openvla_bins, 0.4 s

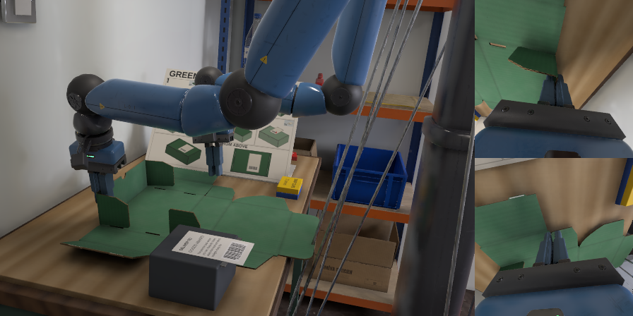R -55 32 1186, 6 99 13, 97 -2 -25, 7. L -274 79 965, -1 87 49, -97 -13 21, 7. Base. Camera 437, 7 -96 -28

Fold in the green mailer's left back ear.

136 152 135 133 129 121 0 128 124 126 133 128 128 0 128 128 128
